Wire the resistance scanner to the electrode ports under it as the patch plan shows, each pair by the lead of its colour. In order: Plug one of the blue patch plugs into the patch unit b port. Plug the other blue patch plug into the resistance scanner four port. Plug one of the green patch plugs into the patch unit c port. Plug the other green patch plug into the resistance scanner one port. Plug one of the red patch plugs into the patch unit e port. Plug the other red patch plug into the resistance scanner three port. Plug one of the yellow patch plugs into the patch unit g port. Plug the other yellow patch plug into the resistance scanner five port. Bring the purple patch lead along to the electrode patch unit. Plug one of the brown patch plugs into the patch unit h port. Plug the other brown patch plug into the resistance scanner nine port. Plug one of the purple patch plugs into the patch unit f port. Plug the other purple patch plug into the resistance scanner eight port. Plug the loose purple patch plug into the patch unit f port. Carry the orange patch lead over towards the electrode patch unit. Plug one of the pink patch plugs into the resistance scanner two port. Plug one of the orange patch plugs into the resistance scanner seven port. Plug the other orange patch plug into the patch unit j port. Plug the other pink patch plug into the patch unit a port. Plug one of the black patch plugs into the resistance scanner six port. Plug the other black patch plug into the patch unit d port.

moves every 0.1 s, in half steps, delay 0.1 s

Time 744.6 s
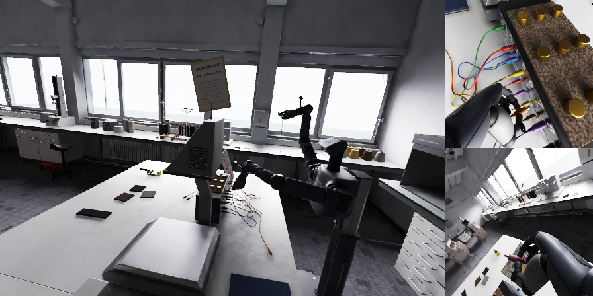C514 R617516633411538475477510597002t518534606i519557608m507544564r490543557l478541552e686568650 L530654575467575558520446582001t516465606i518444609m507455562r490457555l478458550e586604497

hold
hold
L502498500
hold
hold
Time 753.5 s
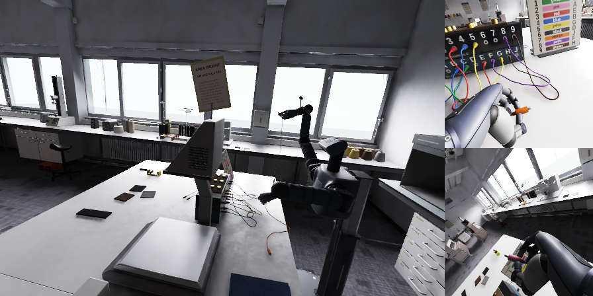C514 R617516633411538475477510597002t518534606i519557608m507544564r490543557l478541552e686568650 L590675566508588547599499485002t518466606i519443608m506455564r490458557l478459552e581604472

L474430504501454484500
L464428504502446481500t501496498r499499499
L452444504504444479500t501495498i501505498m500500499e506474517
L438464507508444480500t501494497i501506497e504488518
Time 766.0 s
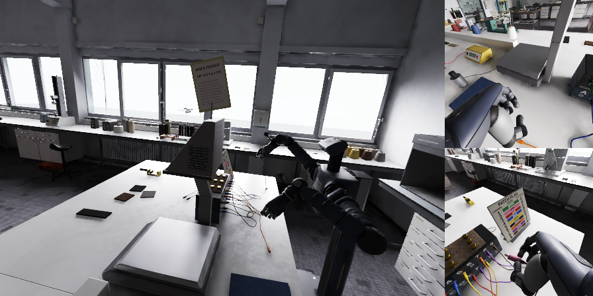C514 R572597585449582473481520596002t519534606i519557608m507544564r490543556l478542551e646569637 L562629457478588542578490561007t517469606i518437608m506457574r490460566l478461560e640609391

B500500508
B500500523
L502500498 B500500540
R499498494 B500500553
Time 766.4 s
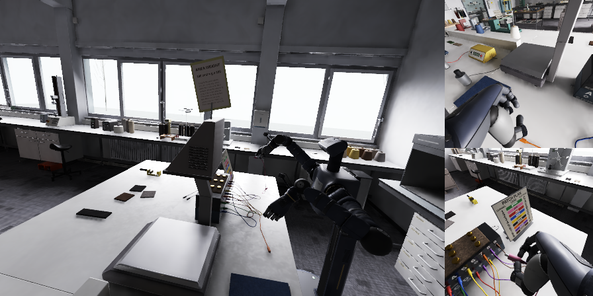C514 R569597580450581471477520595002t519534606i519557608m507544564r490543556l478542551e643569636 L565629452477588541576490565007t517469606i518437608m506457574r490460566l479461560e644608389

L501500494 B500500562
R502500496 L502500496 B500500568
B500500569
B500500566
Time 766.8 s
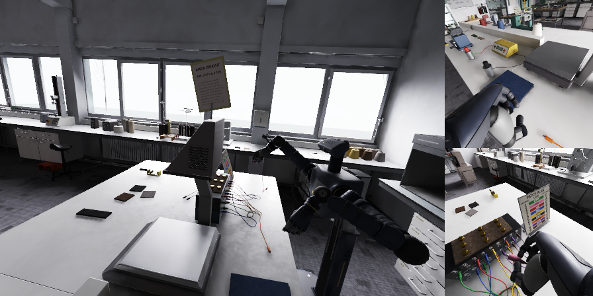C514 R561597555457582462459520589002t519534606i519557608m507544564r490543556l478542551e623569625 L581629428469588536562490578007t517469606i518437608m506457574r490460566l479461560e668609383

B500500559
B500500549
B500500535
B500500519
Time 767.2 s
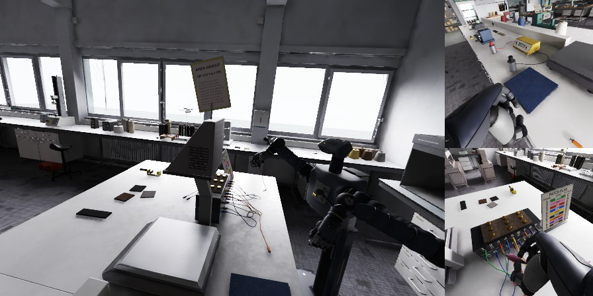C514 R557597532464582455445520581002t519534606i519557608m507544564r490543556l478542551e605569611 L598629410463588531548490587007t517469606i518437608m506457574r490460566l479461560e694609381

R499500506 L497500504
L497500505
hold
hold
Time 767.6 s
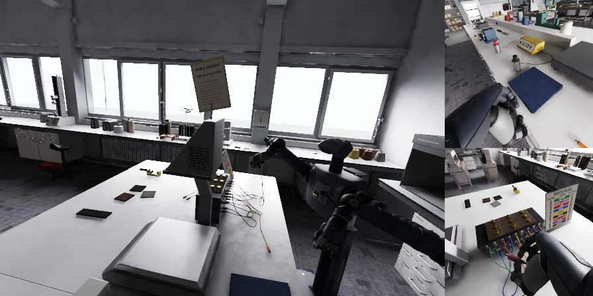C514 R557597530465582454443520580002t519534606i519557608m507544564r490543556l478542551e602569608 L600629409463588530546490588007t517469606i518437608m506457574r490460566l479461560e698609381

hold
hold
hold
R500502502502502500500
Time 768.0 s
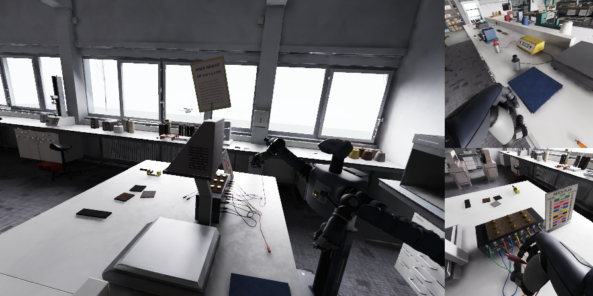C514 R557597530464582454443520580002t519534606i519557608m507544564r490543556l478542551e602569608 L600629409463588530546490588007t517469606i518437608m506457574r490460566l479461560e698609381

R497510497508508500500
R493522492516516499500e495474456
R491542484527528500500e499456426
R490560478529536500500e498452402
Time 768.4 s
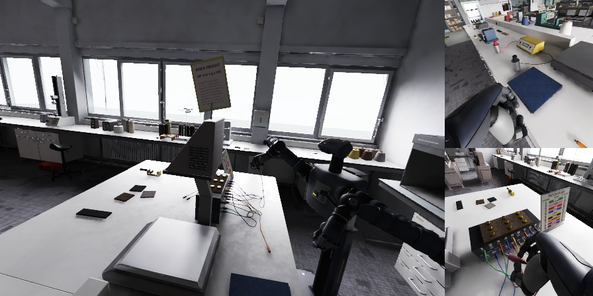C514 R555601530461585465451513586002t519534606i519557608m507544564r490543556l478542551e602567604 L600629409463588530546490588007t517469606i518437608m506457574r490460566l479461560e698609381

R489582473518536500500t500505498e496466403
R489598475506532499500e482496421
R489606477498530500500t500506498i501494497m500501499e466528431
R489606477496528499500t500507497i501493496e461544434
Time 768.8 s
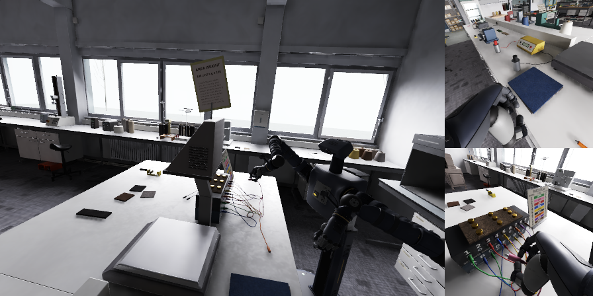C514 R553619524455588486474503597002t519534606i519557608m507544564r490543556l478542551e600561584 L600629409463588530546490588007t517469606i518437608m506457574r490460566l479461560e698609381

R489606473496528499500t500508497i501492496l500500499
R485604472498530500500t500507497i501493496
R464592478497538497500t500505498i501494497
R439578489495542495500t501506497i501493496
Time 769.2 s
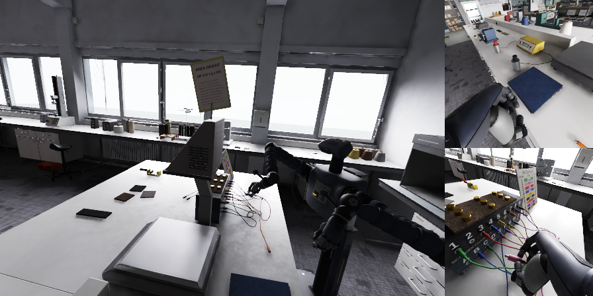C514 R549642519453588495497504600002t518534606i519556608m507545563r490543556l478542551e591572569 L600629409463588530546490588007t517469606i518437608m506457574r490460566l479461560e698609381

R424556500497536495500t501508497
R423534506497526495500t501509496i502492495
R434516511498514498500t501510495i502491494
R445506511500506500500
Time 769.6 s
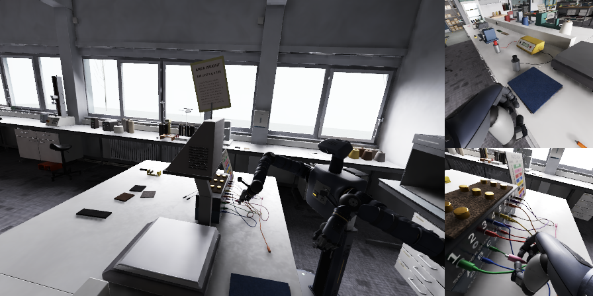C514 R534654519457590504523507597002t518534606i519556608m507545563r490543556l478542551e586586558 L599629409463588530546490588007t517469606i518437608m506457574r490460566l479461560e698609381

R451500510
R453500510i502491495
R461500510t501508497i502492496
R474502507t501505498i501495497
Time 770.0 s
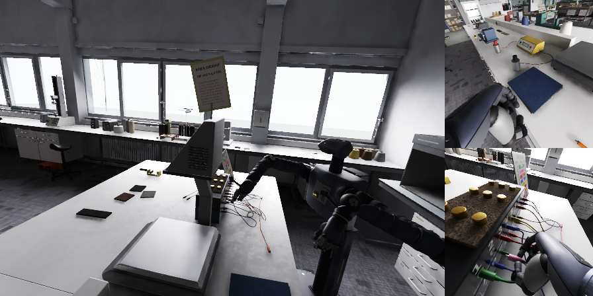C514 R523654522457590505524506597001t518534606i519556608m507545563r490543556l478542551e586592554 L600629409463588530546490588007t517469606i518437608m506457574r490460566l479461560e698609381

R487500503t501504498
Ri500495497
Rl501500501
Ri500496498m500500501
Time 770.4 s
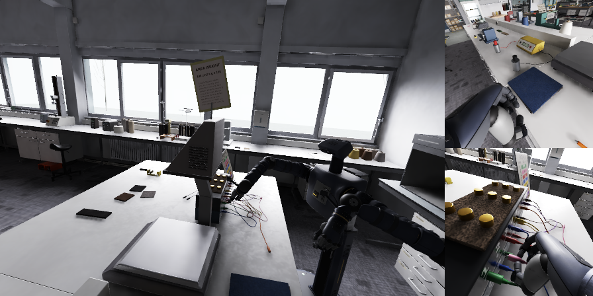C514 R520654522457590505524506597002t518534607i519556608m507545563r490543556l478542551e586593553 L600629409463588530546490588007t517469606i518437608m506457574r490460566l479461560e698609381

hold
hold
hold
R494498501
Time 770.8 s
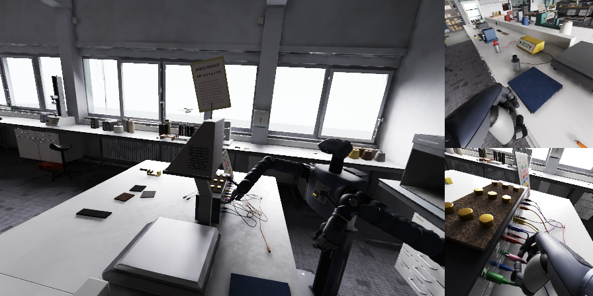C514 R520654522457590505524506597002t518534606i518556608m507545564r490543556l478542551e586593553 L600629409463588530546490588007t517469606i518437608m506457574r490460566l479461560e698609381

R485498501498498500500
R485500503
R487500503
R489500502
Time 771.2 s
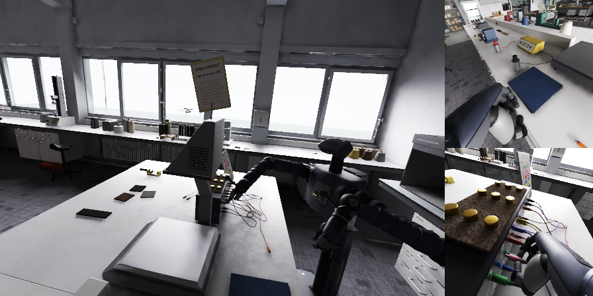C514 R518654523457590504523507597002t518534606i518556608m507545564r490543556l478542551e585594553 L600629409463588530546490588007t517469606i518437608m506457574r490460566l479461560e698609381

R492500500
hold
hold
hold
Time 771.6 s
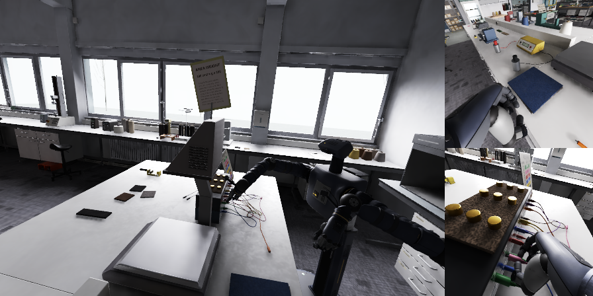C514 R517654523457590504523507597002t518534606i518557608m507545564r490543556l478542551e586595552 L600629409463588530546490588007t517469606i518437608m506457574r490460566l479461560e698609381

hold
Ri501495498
R498500502t501509496i502492496m500499501r500499501l500499501
R495500503t502514492i503487492
R493500503m500499500
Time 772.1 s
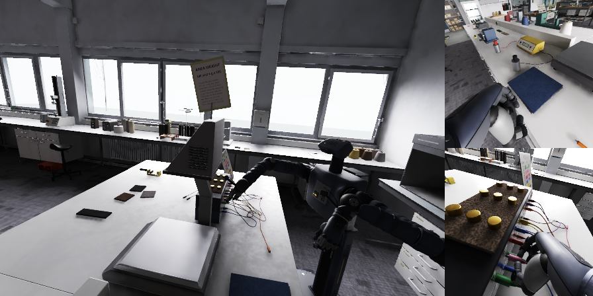C514 R516654523457590504523507597001t518534606i519556608m507545564r490543557l478541552e586595552 L600629409463588530546490588007t517469606i518437608m506457574r490460566l479461560e698609381

R491498502t502516491i503485490m500500499r500501499l500500499
R491500504t503518490i504483489l500501499
R489500506t503520488i504481487m500501499
Ri504481486
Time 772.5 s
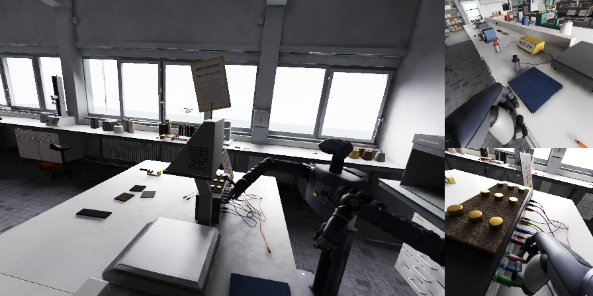C514 R516654523457590504523507597001t518535606i518556608m507545563r490543556l478542551e586595551 L600629409463588530546490588007t517469606i518437608m506457574r490460566l479461560e698609381

hold
hold
hold
hold
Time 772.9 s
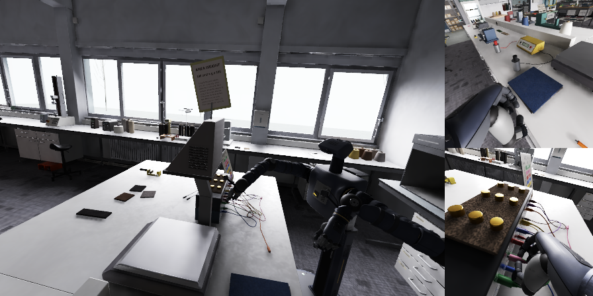C514 R516654523457590504523507597001t517535606i519557608m507545563r490543556l478542551e586596551 L600629409463588530546490588007t517469606i518437608m506457574r490460566l479461560e698609381

hold
R489500506
R485500505
R480500506
R478502508
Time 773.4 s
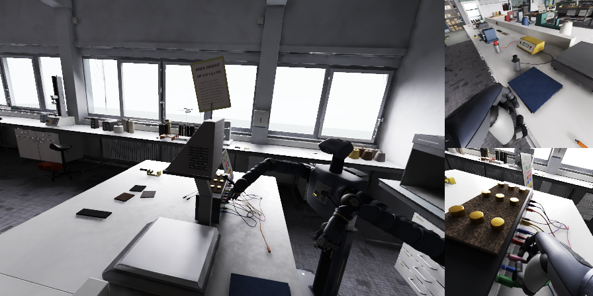C514 R515654523457590504523507597001t516535606i519557608m507545563r490543556l478542551e586596550 L600629409463588530546490588007t517469606i518437608m506457574r490460566l479461560e698609381

R476502507
R476504507e499518496
R480502508500500502500e496518501
hold
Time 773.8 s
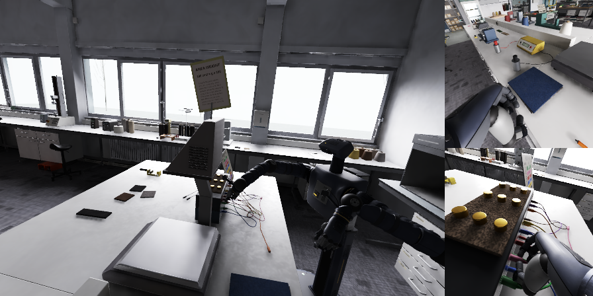C514 R514654523457590504523507597000t515536605i519557608m507545563r490543556l478542551e586598549 L601629409463588530546490588007t517469606i518437608m506457574r490460566l479461560e698609381

R486502507
R492502507
R493502505
R493502505
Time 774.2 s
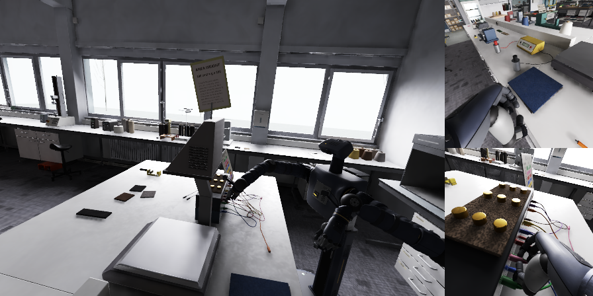C514 R514654523456590504523507597000t515536606i519557608m507545563r490543556l478542551e585598550 L600629409463588530546490588007t517469606i518437608m506457574r490460566l479461560e698609381

hold
hold
R495500503t502511495i502489494
R498500502t500499500i500499500
Rt500498500i500501500
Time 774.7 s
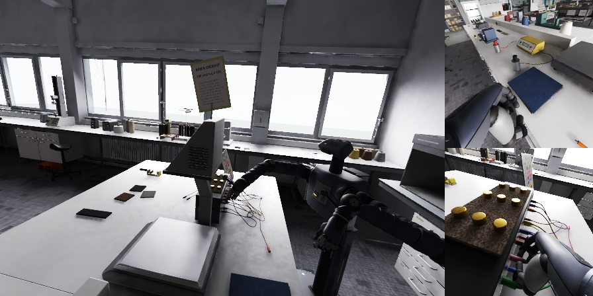C514 R514654523456590504523507597001t516535606i519557609m507545563r490543556l478542551e585598550 L600629409463588530546490588007t517469606i518437608m506457574r490460566l479461560e698609381

R498500500t500497500i499503500
R509498498t500496501i499504499
R524492495t500496500
R558484488i500503500
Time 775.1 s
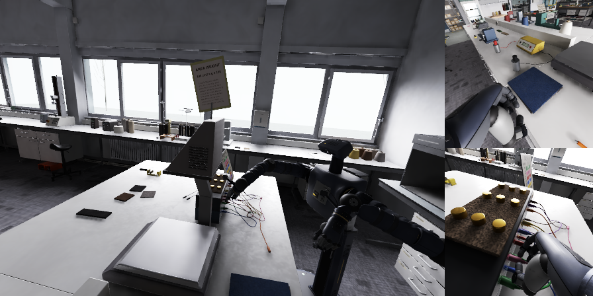C514 R515653523456590504523507597006t515532606i518560608m507545563r490543556l478542551e585597551 L600629409463588530546490588007t517469606i518437608m506457574r490460566l479461560e698609381

R590474482500498500500t501500500i500503500m500499504r500499502l500499501
R607472478502494500500i500502500m500498507r500498506l501498505
R608476474502484500500t502501501m500498508r500499504l500499503
R588492470506466501500m500500506r500497504l501499505
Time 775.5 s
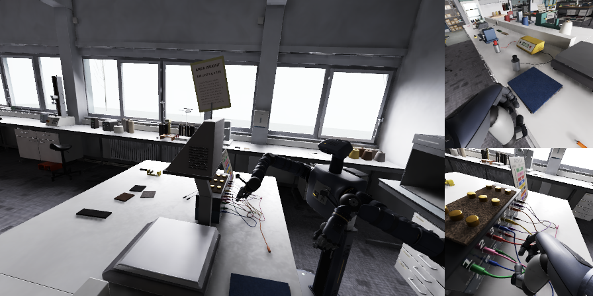C514 R534648518455589502519507598007t516531606i518563608m507543568r490542560l478540554e586588559 L600629409463588530546490588007t517469606i518437608m506457574r490460566l479461560e698609381

R567506465509450504500t501500500i500499500m500500504r500498504l501499504
R552516458509442504500
R547518451508438502500l500500502
R551520435504438501500m500500501r500501502l500500501
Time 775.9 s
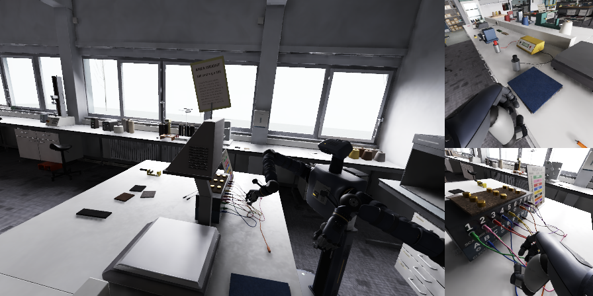C514 R548649510454588490481501598007t517531606i518563608m507543573r490539564l479539559e587582562 L600629409463588530546490588007t517469606i518437608m506457574r490460566l479461560e698609381

R552522419500438500500
R552522411500440500500
R552522409500440500500
R552522409500438500500
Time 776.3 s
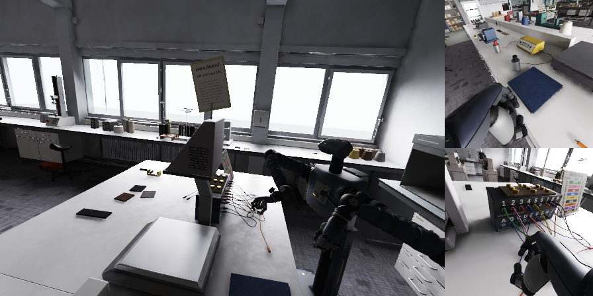C514 R560654491462588472439499579007t517531606i518562608m507543574r490540566l479539559e588582558 L600629409463588530546490588007t517469606i518437608m506457574r490460566l479461560e698609381

R549524412498438498500
R543530423498438498500
R536538436498438500500
R527548451498438500500
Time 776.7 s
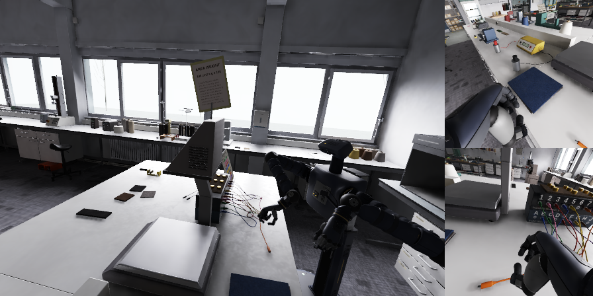C514 R571660472480588458410500543007t517531606i518562608m507543574r490540566l479539559e589584552 L600629409463588530546490588007t517469606i518437608m506457574r490460566l479461560e698609381

R520554463500440500500
R513548476500452500500
R507534485498466500500
R501518494498482500500e491520514
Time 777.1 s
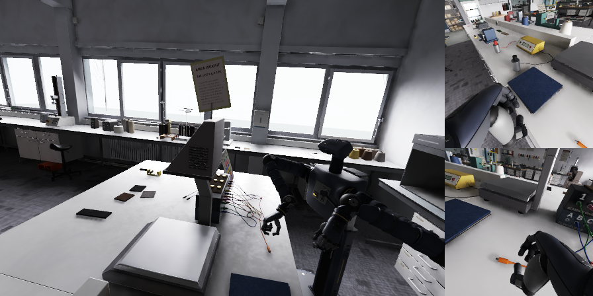C514 R576671464498589454400500504007t517531606i518562608m507543574r490540566l479539559e586590554 L600629409463588530546490588007t517469606i518437608m506457574r490460566l479461560e698609381

R500506500e494514509
hold
hold
R484528478500496500500t500497500i499503500
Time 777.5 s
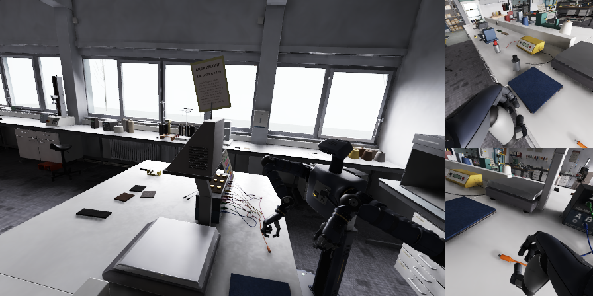C514 R576672464500588453400500499007t517531606i518562608m507543574r490540566l479539559e585593556 L600629409463588530546490588007t517469606i518437608m506457574r490460566l479461560e698609381

R470554459500492500500e495556474
R477554464500494500500e494568482
R492542480e496552491
R499528494
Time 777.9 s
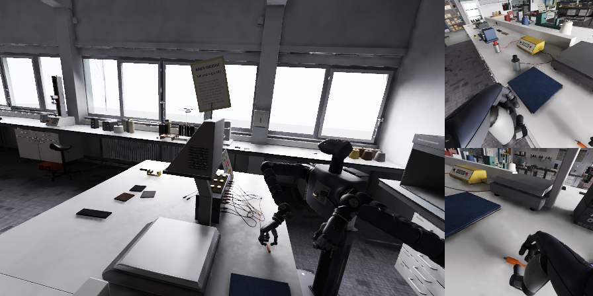C514 R572682457503588453400500495011t517528606i517565608m507543574r490540566l479539559e584602552 L599629409463588530546490588007t517469606i518437608m506457574r490460566l479461560e698609381

R502520500
R502512500
R500508500
hold
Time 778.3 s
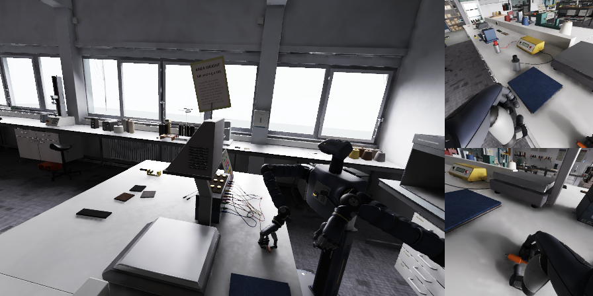C514 R572685457502588453400500495011t517528606i517565608m507543574r490540566l479539559e584607551 L600629409463588530546490588007t517469606i518437608m506457574r490460566l479461560e698609381

hold
R500502500t500504500i501496500
R498500500t500505500i501495500
hold
Ri500495500
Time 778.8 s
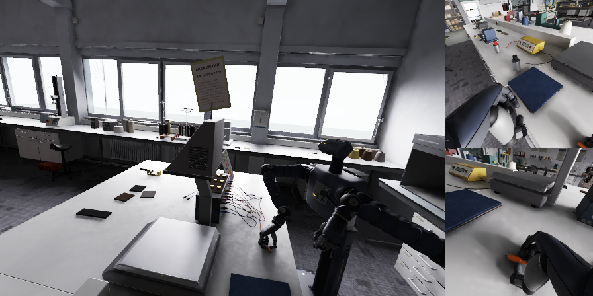C514 R572685457502588453400500495005t518532606i518561608m507543574r490540566l479539559e584607551 L600629409463588530546490588007t517469606i518437608m506457574r490460566l479461560e698609381

Rt500502500i500495500
hold
Rt500500499i500499499
R500498500t500503497i501496497m500500498r500500498l500500498
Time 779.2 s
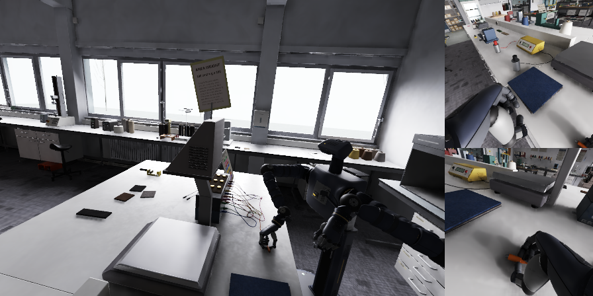C514 R572685457502588453400500495002t518533607i518558608m507543574r490540566l479539559e584607551 L600629409463588530546490588007t517469606i518437608m506457574r490460566l479461560e698609381

R500490500t501507496i502493495m500500497r500500497
R502476500t501505498i501495498m500500497l501500497
R502462500t500501500i500498499m500500497r500500497
R500454500m500500497r500500497l501501498
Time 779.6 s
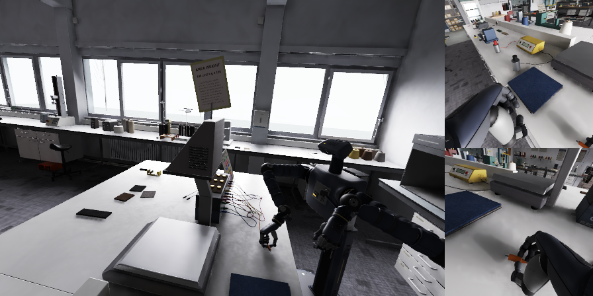C514 R572682457502588453400500495001t518534605i519557607m507543571r491540563l479539557e584605552 L600629409463588530546490588007t517469606i518437608m506457574r490460566l479461560e698609381

R500468502m500500497l500500498
Rt500503499i501495499m500500497r499500497l500500498
hold
Rm500500497r500501498l500501498
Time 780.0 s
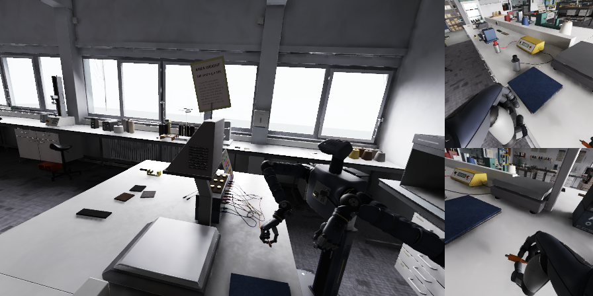C514 R572677457502588453400500495001t518534606i519557608m507543567r490540560l479540554e584601553 L600629409463588530546490588007t517469606i518437608m506457574r490460566l479461560e698609381

hold
R500496502500502500500
R499482516500512500500t500504498m500501499r499501499l500501499
R497464534498526498500
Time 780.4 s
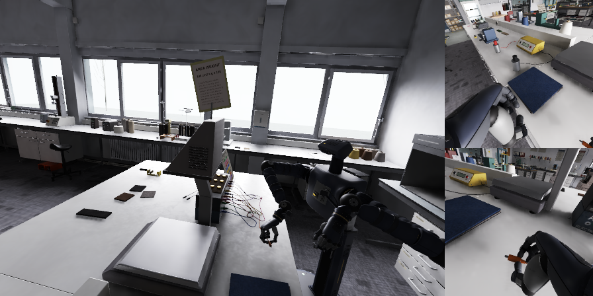C514 R572676457501588453400500497001t518534606i519557608m507543565r490541558l479541553e584601553 L600629409463588530546490588007t517469606i518437608m506457574r490460566l479461560e698609381

R494444556499542494500
R495432573500552492500t501505498i501495497m500501499r500501499
R493438591499554494500t501506497i501494496l500500499
R492454603497550495500t501507497i501493496r500501499
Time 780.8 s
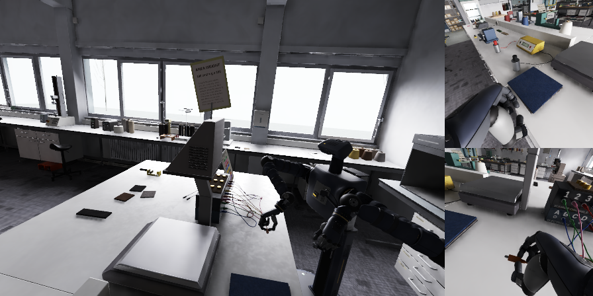C514 R570665468492588453403504524002t517534606i519557608m507544564r490542557l478541552e584594558 L600629409463588530546490588007t517469606i518437608m506457574r490460566l479461560e698609381

R491474611497542495500i501492496m500500499r500501499
R490492616499536496500t501508496i501492495e498484575
R491500619499532496500t501509495i501491495e503486580
R491502617498532498500
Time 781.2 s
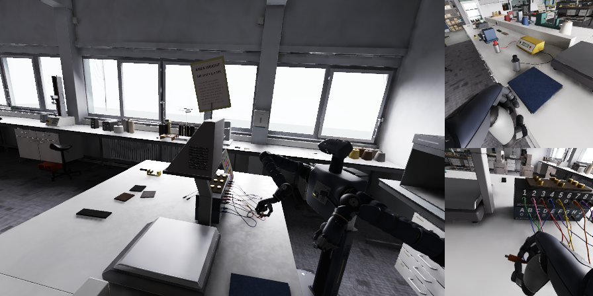C514 R568659495479587456418508556001t518534606i519556608m507545563r490543556l478541551e584589572 L600629409463588530546490588007t517469606i518437608m506457574r490460566l479461560e698609381

R491502617498532498500
R491500617498532498500
R491500617497530495500
R490502614497530495500
